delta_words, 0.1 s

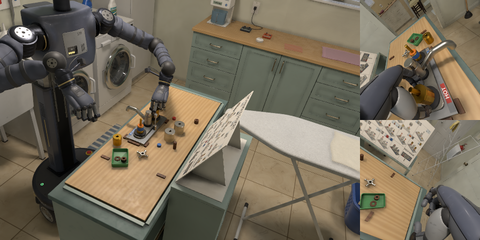R -261 650 850, 0 100 0, 88 0 -48, 21, tips 16 22 107, 17 71 108, 6 44 74, -10 40 66, -22 38 59. L -21 840 1233, 0 100 1, 27 -1 96, 43, tips 16 -17 125, 24 -76 126, 5 -76 126, -9 -41 58, -22 -40 53. Base. Camera 1774, 7 58 81, 99 -12 0

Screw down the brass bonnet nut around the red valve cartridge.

R near 1 close 1i500500500m500500500r500500500l501500499 L left 1 near 2 ccw 25 open 2t499501500i500499500m501499500r499500504l500501504 B500500500
